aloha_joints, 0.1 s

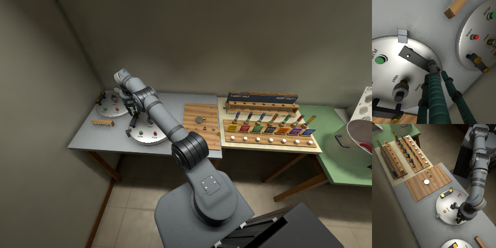R joints -2 -9 76 27 -23 80 -150, 778 119 111, 17 3 -99, 64 75 14, 42. Torso joints 825. Base. Head -28 51. Camera 7 133 833, 55 -30 -78, -47 -88 0
[-0.039, -0.161, 1.321, 0.471, -0.396, 1.392, -2.625, 0.33, 0.825, 0.000, 0.000, 0.000, -0.490, 0.893]

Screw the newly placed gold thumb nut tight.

[-0.014, -0.195, 1.304, 0.510, -0.394, 1.361, -2.709, 0.12, 0.825, 0.000, 0.000, 0.000, -0.489, 0.892]
